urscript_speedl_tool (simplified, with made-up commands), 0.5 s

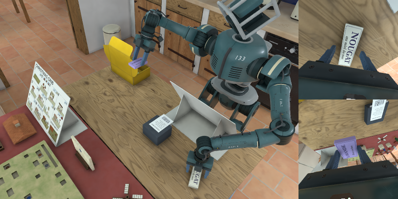R -51 658 975, -32 90 -29, 66 -1 -76, 53. L 230 988 533, -1 100 -5, 93 -1 -36, 75. Base. Camera 1816, 0 69 72, 100 0 0

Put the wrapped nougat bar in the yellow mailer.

right: speedl(in_tool([0.000, 0.000, 0.000, 0.00, 0.00, 0.00]), a=5)
right: rq_move(155)
left: speedl(in_tool([0.000, -0.002, 0.018, 0.00, 0.00, 0.00]), a=5)
left: rq_move(174)
set_base([0.000, 0.000, 0.000])
